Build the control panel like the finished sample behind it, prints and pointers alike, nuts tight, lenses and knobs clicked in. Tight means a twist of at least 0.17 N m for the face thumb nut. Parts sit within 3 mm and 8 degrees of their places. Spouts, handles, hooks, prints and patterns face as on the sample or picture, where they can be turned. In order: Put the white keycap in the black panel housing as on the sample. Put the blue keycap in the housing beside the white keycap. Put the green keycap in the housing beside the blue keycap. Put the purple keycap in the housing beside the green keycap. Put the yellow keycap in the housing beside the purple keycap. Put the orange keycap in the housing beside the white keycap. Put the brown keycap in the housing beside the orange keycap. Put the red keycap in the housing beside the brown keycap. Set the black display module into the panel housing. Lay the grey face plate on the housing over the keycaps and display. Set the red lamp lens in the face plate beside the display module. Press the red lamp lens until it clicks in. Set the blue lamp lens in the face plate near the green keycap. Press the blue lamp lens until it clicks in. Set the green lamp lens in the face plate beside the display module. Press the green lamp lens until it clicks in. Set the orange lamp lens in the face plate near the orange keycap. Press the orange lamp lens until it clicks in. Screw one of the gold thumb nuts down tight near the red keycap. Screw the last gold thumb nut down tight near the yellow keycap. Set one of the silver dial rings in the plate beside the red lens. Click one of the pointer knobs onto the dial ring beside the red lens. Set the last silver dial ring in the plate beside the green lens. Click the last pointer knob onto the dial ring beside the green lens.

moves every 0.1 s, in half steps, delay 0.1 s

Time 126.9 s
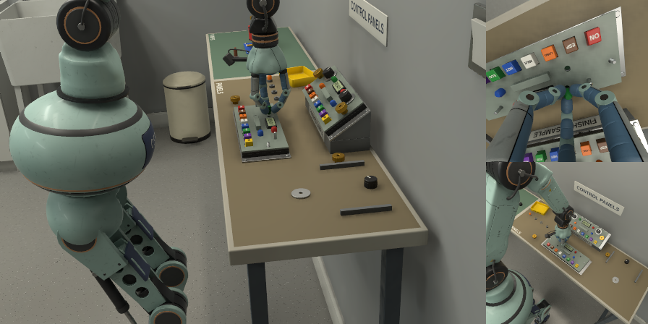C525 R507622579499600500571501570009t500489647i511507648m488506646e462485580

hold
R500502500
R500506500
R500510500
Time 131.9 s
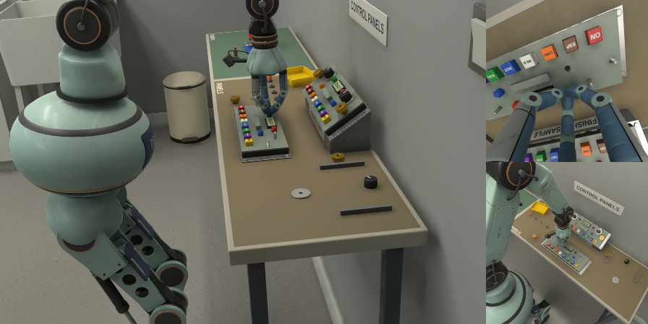C525 R507622579500600500571500570000t500493646i507504647m494504648e462485580

R500496500
Rt500508497i490494495m510493494
Rt500508496i489493494m511493493
R500498500
R500490500t500502497i495497495m505497495
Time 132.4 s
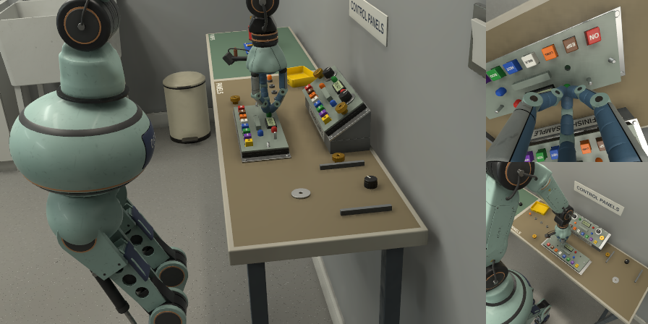C525 R507621579500600500571500570000t500493647i506503647m494504648e462485580

R499482504t500489499i508505498m492504498
R500476520500502500500t500481500i516510499m484509499
R502478539t500482501i516510501m484510501
R505486570500504500500m488507501
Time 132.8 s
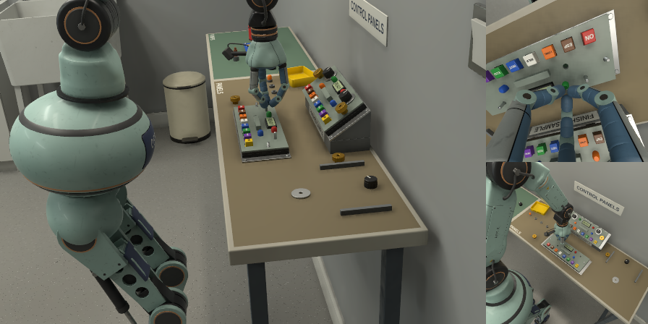C525 R507617582500600500572500570020t500480647i515509646m485508646e458482582

R505496597500506500500t500496500
R506500615500508500500
R507502622502508500500
R506500624502508500500
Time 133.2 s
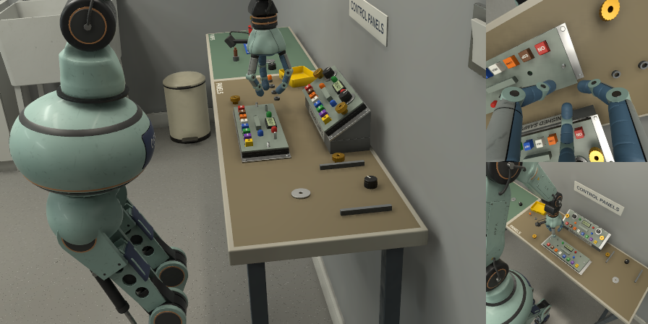C525 R509616603500600499575501566037t500473647i523513647m477513647e459484592

R506500624502508500500
R506500624502508500500
R508502626502508500500
R506502624502508500500
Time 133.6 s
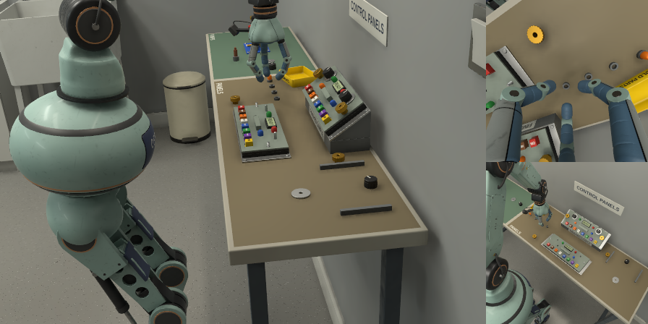C525 R510616630500600499579501562037t500473647i523513647m477513647e462488604

R507504622502506500500
R506514605502506498500
R506524585
R502524551502504500500
